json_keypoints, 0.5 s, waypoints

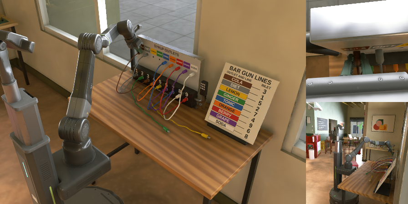R 760 267 211, 50 0 -87, 0 -100 0, 16. Base. Camera -513 -1095 1061, 59 58 -56, 70 -72 0
{"arm": {"points": [700.2, 267.1, 315.0, 760.3, 285.3, 211.1, 760.1, 248.9, 211.0]}, "base": [0.0, 0.0, 0.000]}

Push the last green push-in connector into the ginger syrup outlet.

{"arm": {"points": [693.9, 266.7, 326.1, 754.0, 290.4, 222.2, 753.8, 243.0, 222.1]}, "base": [-0.1, 0.0, 0.000]}
